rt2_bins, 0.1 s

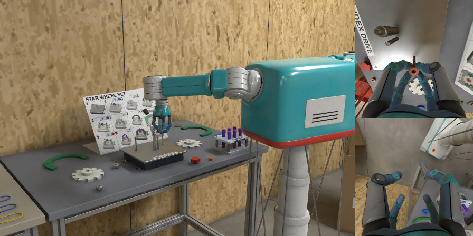R 331 -272 1043, 0 0 -100, 30 95 0, 66, tips 0 -40 123, 39 0 123, 0 39 123, -39 0 123. L 509 367 970, -1 0 -100, 59 81 0, 13, tips 0 13 122, 13 0 122, 0 -14 122, -14 0 122. Base. Camera -1097 1068 1494, 87 -42 -25, -44 -90 0

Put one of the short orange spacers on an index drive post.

0 128 128 128 128 128 128 121 128 128 128 128 128 128 128 128 128 128 128 128 128 128 121 128 128 130 254 128 128 128 128 128 128 128 128 128 128 128 128 128 128 128
